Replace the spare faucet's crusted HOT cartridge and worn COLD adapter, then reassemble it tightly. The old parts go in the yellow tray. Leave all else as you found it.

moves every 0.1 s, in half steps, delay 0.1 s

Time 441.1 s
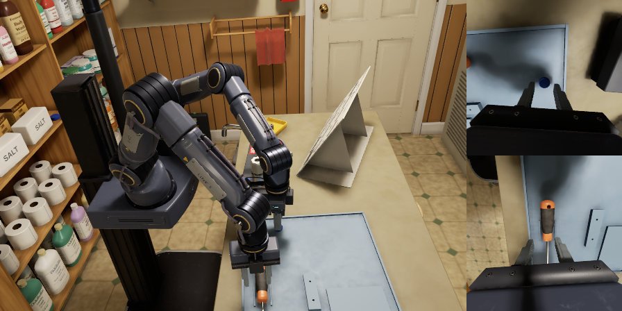C535 R495695402500600499599500511042e445583433 L515709458500600500517500599038e484617522

R451406554500446500500
R449406558500444500500
R447408561502442501500
R446408563502440501500
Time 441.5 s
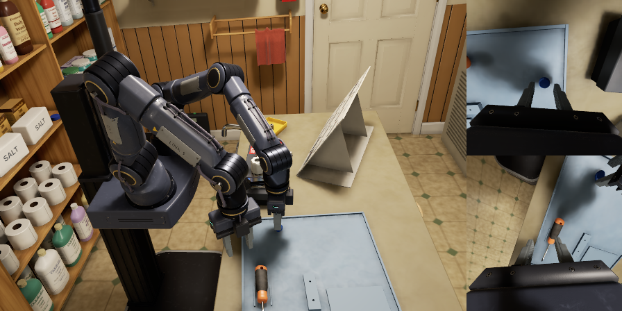C535 R485676413501600500587499548042e424573441 L515709458500600500517500599038e484617522

R447412561501440503500
R446414563499438502500
R443414566500436500500
R441416567502434501500
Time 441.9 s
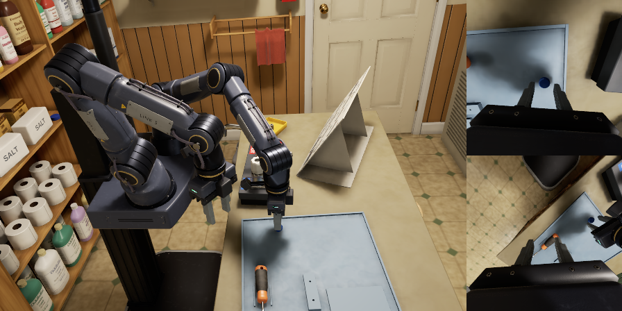C535 R474659426501600500559500581042e403572447 L515709458500600500517500599038e484617522

R441422567501434503500
R442432568501436503500e420516520
R451456557502446501500
R466484540502462501500
